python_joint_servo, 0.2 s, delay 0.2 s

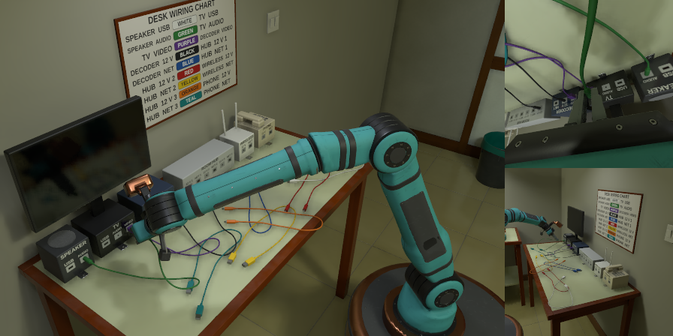R joints -8 21 86 -43 61 83, 928 -19 105, 34 -55 -76, 85 53 -1, 10. Base. Camera 723 928 915, -8 -84 -54, -100 9 0
arm.servo_j([-0.131, 0.369, 1.502, -0.745, 1.066, 1.443])
arm.gripper.move(0.010)
base.move(0.000, 0.000, 0.000)

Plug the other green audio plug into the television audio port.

arm.servo_j([-0.042, 0.436, 1.498, -0.716, 0.788, 1.195])
arm.gripper.move(0.000)
